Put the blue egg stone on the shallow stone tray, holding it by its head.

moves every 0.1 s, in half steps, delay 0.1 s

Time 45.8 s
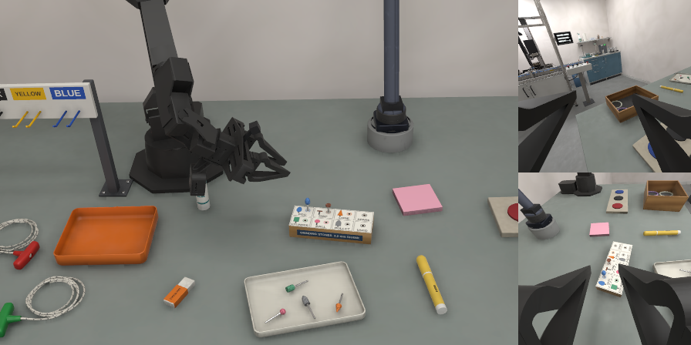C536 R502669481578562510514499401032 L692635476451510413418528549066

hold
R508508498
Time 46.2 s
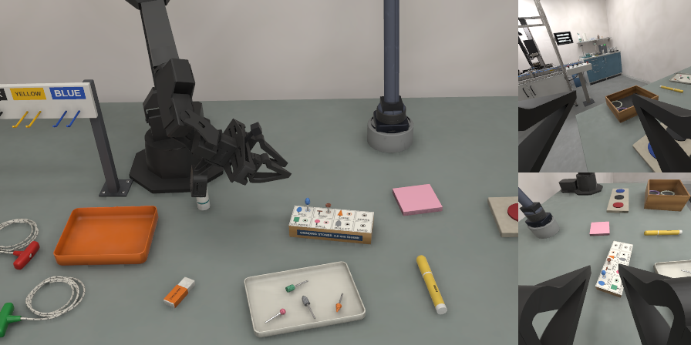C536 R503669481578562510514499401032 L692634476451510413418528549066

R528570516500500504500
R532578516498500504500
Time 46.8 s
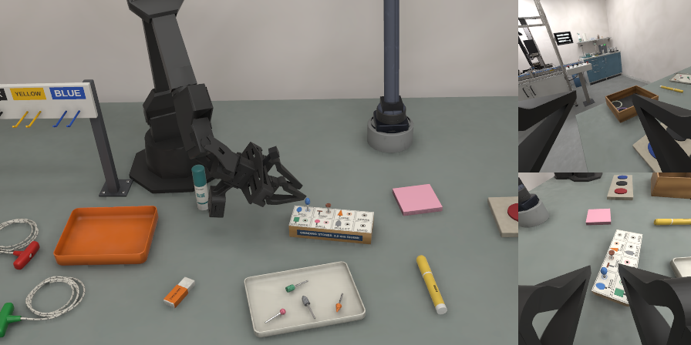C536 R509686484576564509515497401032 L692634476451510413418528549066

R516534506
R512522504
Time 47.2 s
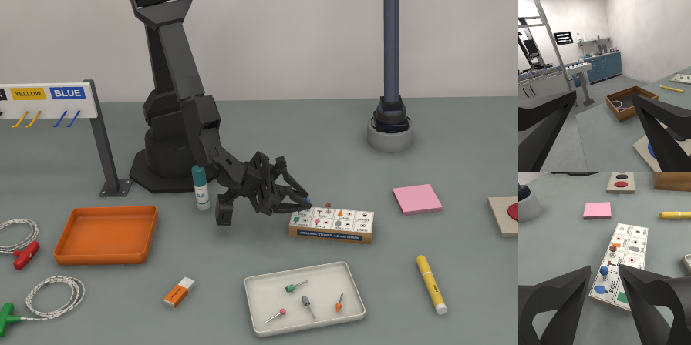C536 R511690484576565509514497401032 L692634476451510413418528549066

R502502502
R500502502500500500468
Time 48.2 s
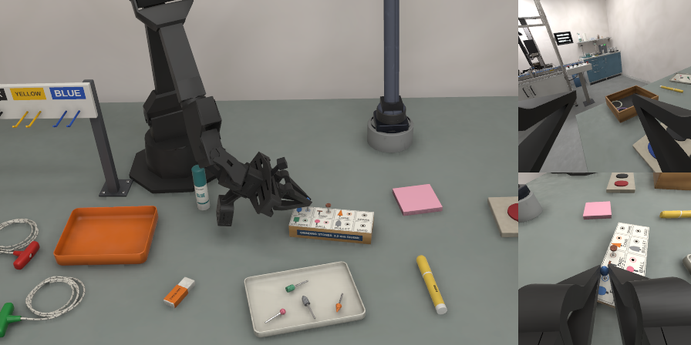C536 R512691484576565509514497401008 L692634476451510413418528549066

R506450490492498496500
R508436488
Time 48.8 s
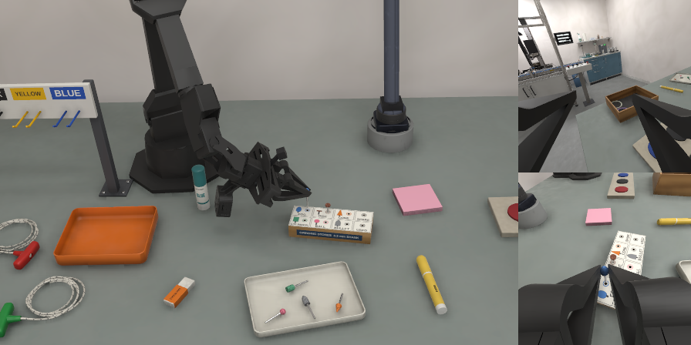C536 R512684484575565509514498401008 L692634476451510413418528549066

R504440492
hold
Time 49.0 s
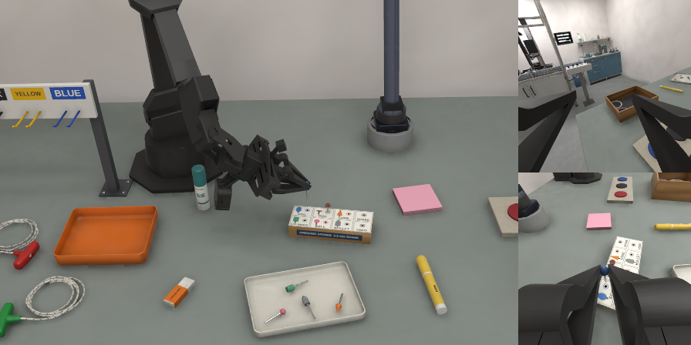C536 R512679484576565509514497401008 L692634476451510413418528549066

R502466492492500496500
hold
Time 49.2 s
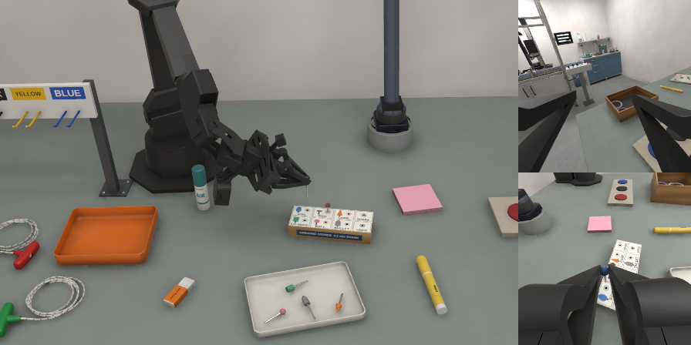C536 R512678484576565509514497401008 L692634476451510413418528549066

hold
R504476482492500504500
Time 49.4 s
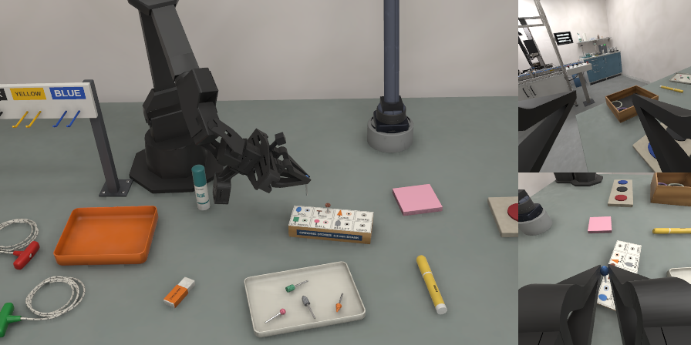C536 R512677484576565509514497401008 L692634476451510413418528549066

R508476466490498518500
R512476446486496534500
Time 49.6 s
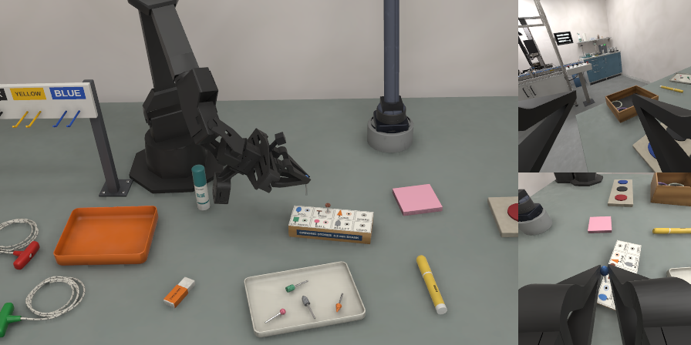C536 R511677483574566509514497401008 L692634476451510413418528549066

R518478428484494548500
R520484412482492560500
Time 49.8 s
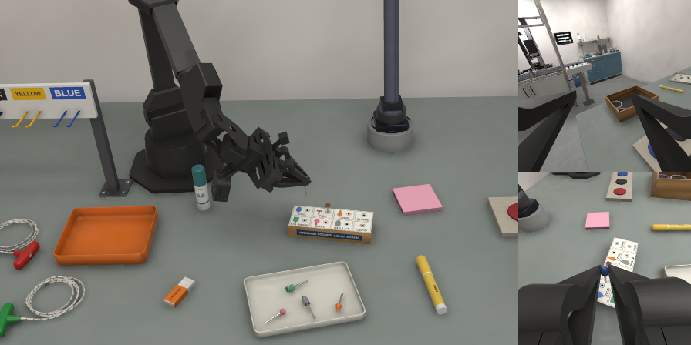C536 R512676480567574508515496401008 L692634476451510413418528549066

R522490400480490564500
R522494396478490568500
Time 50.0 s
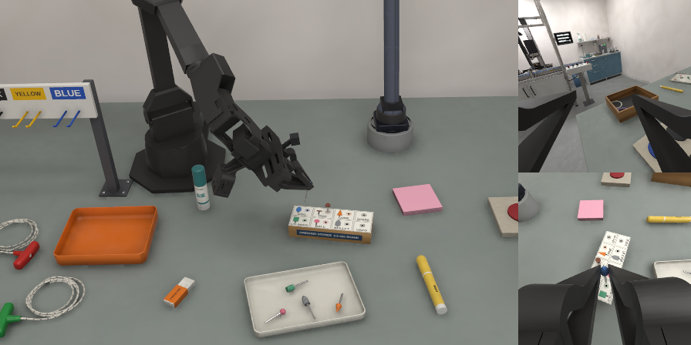C536 R513675473554584506517496402008 L692634476451510413418528549066

R522500394478490568500
R522510396478490568500
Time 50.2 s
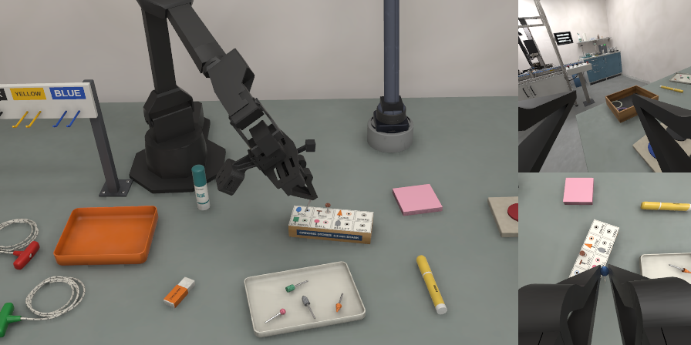C536 R514675467542591504520495402008 L692634476451510413418528549066

R522518400478490568500
R522528406478490570500
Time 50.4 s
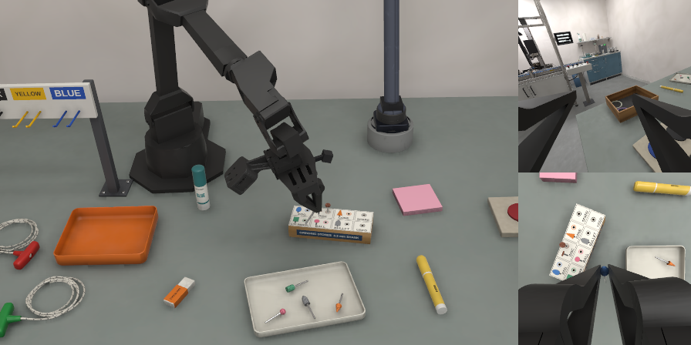C536 R516677458520598498524494403008 L692634476451510413418528549066

R522534412480490570500
R520540424480492566500
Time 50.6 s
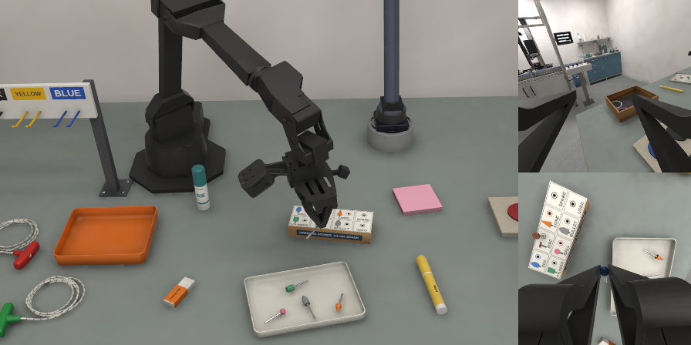C536 R517680450501600494527494404008 L692634476451510413418528549066

R516542438482492562500
R512538454484494550500
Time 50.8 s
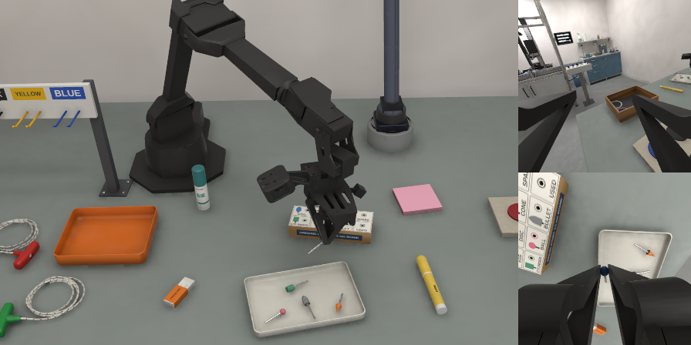C536 R518684445483598489530495405008 L692634476451510413418528549066

R508530468486496540500 L500496500
R506518478490498526500
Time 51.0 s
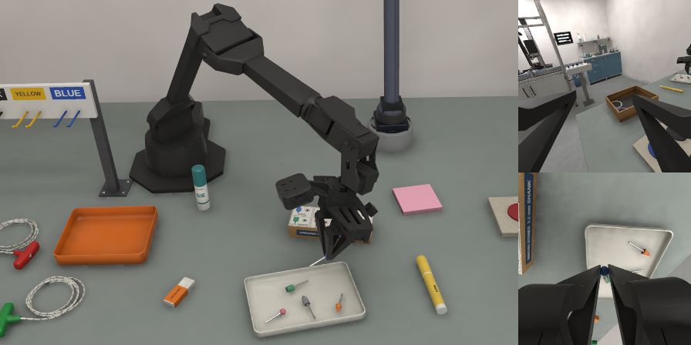C536 R519688442469594485533496406008 L692634476451510413418528549066

hold
hold
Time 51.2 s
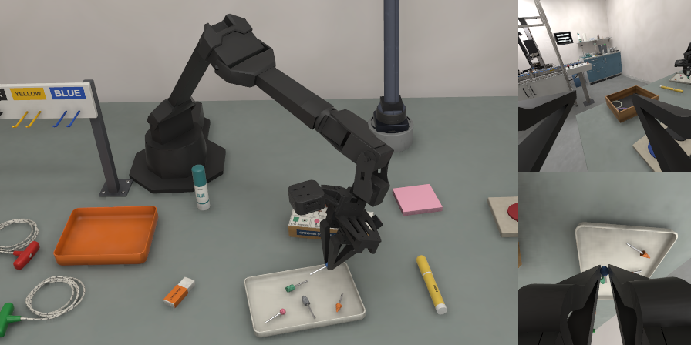C536 R519690441463592484533497406008 L692634476451510413418529549066

hold
R506490496
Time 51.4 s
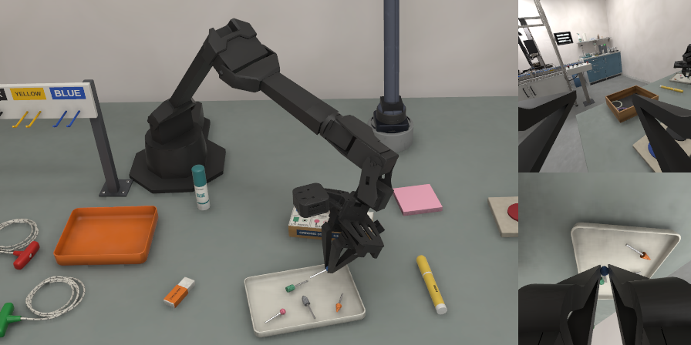C536 R519691440461590483534497406008 L692634476451510413418529549066

R502504498496498500500
R498520500498498502500
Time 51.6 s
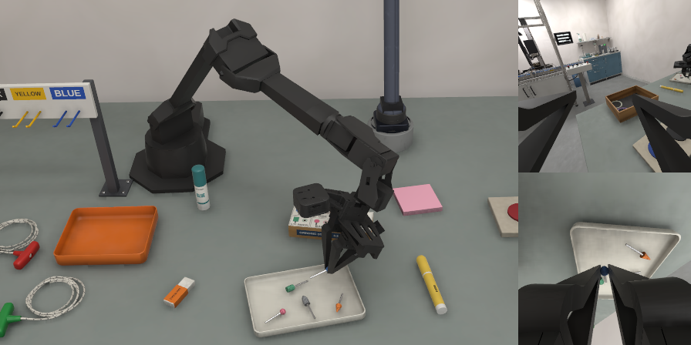C536 R519691440461590483533497406008 L692634476451510413418529549066

R496530500
R496532502
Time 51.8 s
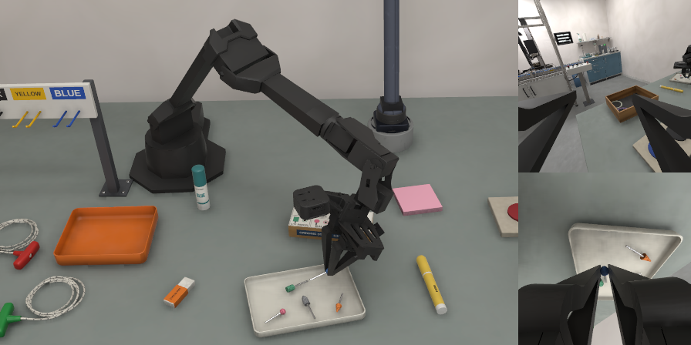C536 R518693440460590483534497406008 L692634476451510413418529549066

R500524500
R500516500
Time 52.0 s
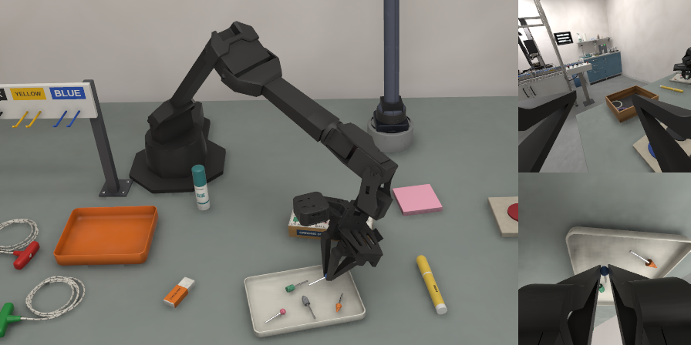C536 R518696440460590483534497406008 L692634476451510413418529549066

hold
hold
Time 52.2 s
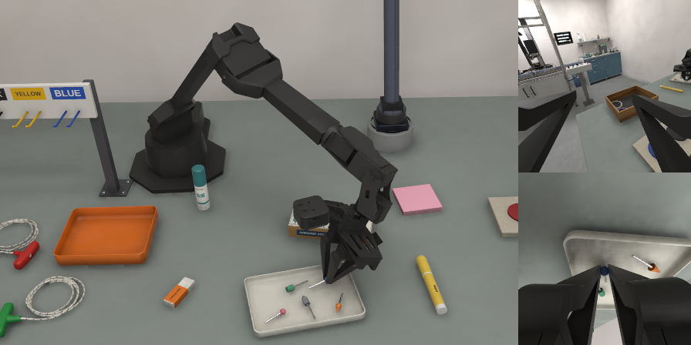C536 R518698440460590483534497406008 L692634476451510413418529549066

hold
R502496498
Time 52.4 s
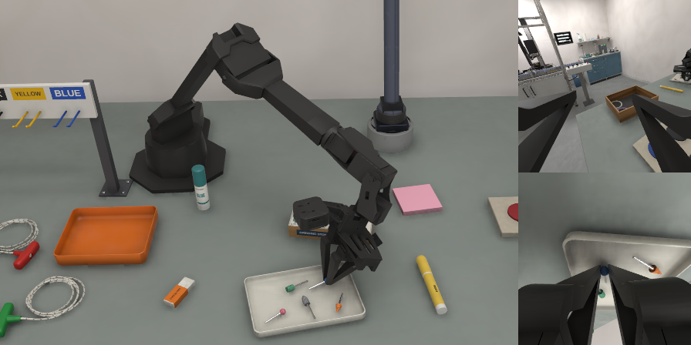C536 R518698440460590483534497406008 L692634476451510413418529549066

R502496498498500500512
hold
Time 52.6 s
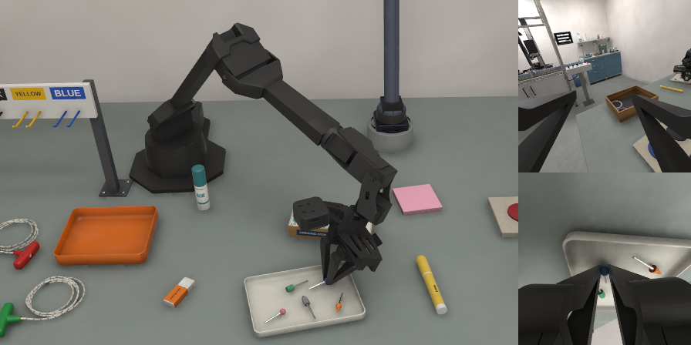C536 R518698440460590483534497406009 L692634476451510413418529549066

hold
hold
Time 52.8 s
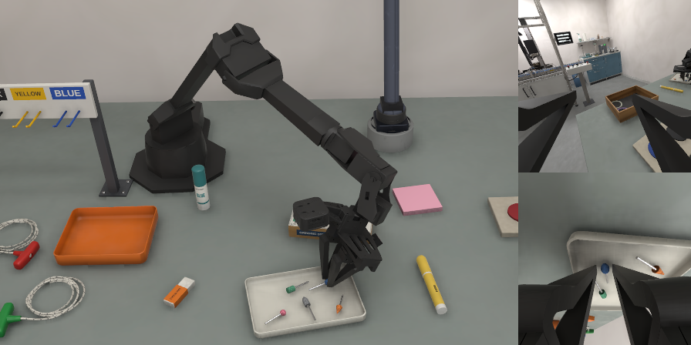C536 R518698440460590483534497406020 L692634476451510413418529549066

R504488498496500500500
R508454496494500496500
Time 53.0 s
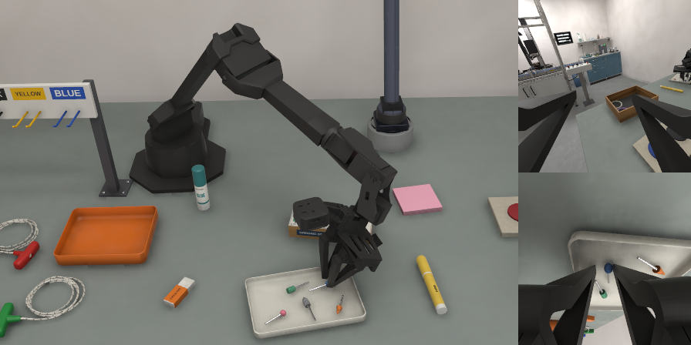C536 R518698440460590483534497406020 L692634476451510413418529549066

R510416494492500490500
R502388496492500486500
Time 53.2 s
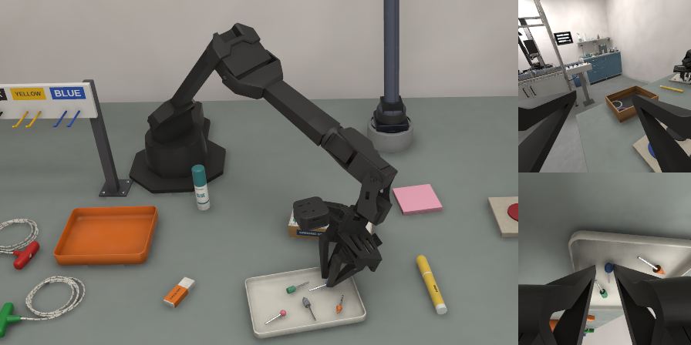C536 R517698441459590483534498406020 L692634476451510413418529549066

R494362500494502480511
R486348508494504472500
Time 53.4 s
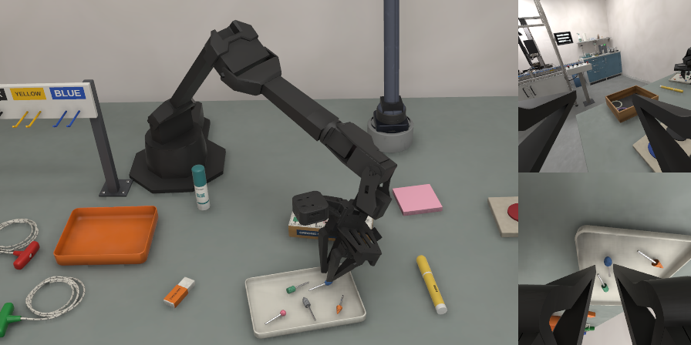C536 R518693441461590483534497406021 L692634476451510413418529549066

R476350522498504466515
R472360534500504458500
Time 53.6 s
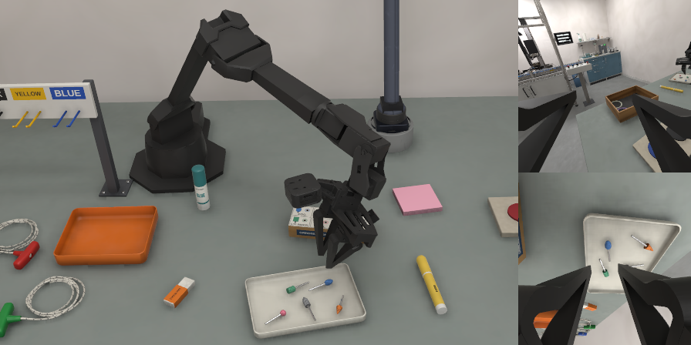C536 R516683442467593485533496406039 L692634476451510413418529549066

R468372540502504454500
R470392538502504456500
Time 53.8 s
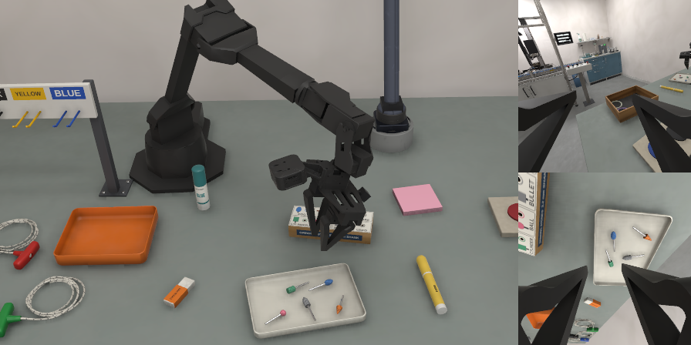C536 R515677445474596486532495405040 L692634476451510413418529549066

R474412534500504462500
R482434522498504472500
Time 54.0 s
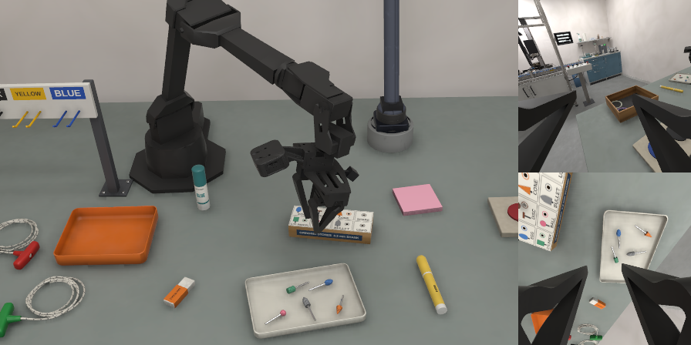C536 R512670448486598490530494405040 L692634476451510413418529549066

R490450512
hold
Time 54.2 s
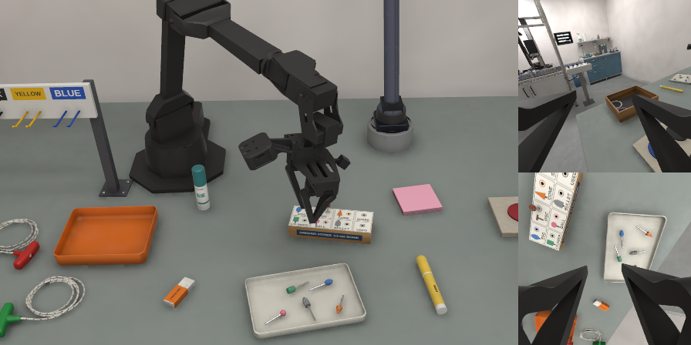C536 R511668450490599491528494404040 L692634476451510413418529549066

hold
hold
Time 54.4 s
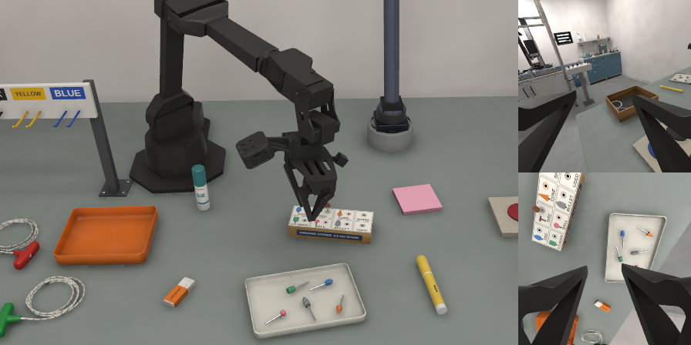C536 R511668450491599491528494404040 L692634476451510413418529549066

hold
hold
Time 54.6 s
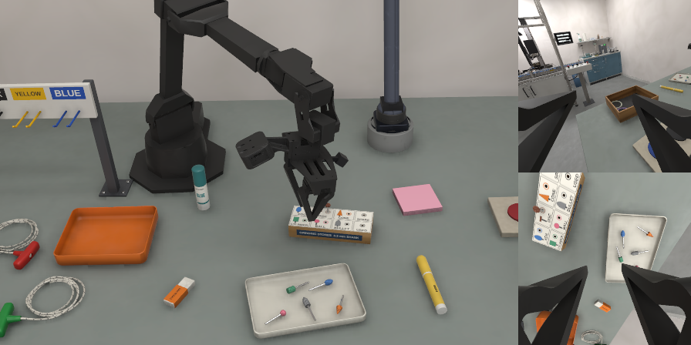C536 R511668450491599491528494404040 L692634476451510413418529549066

hold
hold
